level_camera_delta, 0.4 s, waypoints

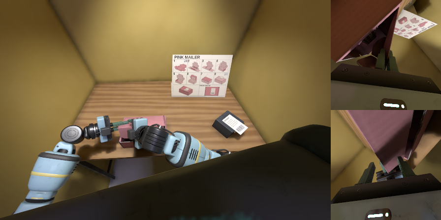R -159 447 265, -61 58 54, 4 70 -71, 62. L -197 472 303, 85 29 44, -1 -82 58, 7. Base. Camera 604, 0 76 64, 100 0 0

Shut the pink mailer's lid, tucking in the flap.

R502501507503500500499 L501500498499501499493 B500500500
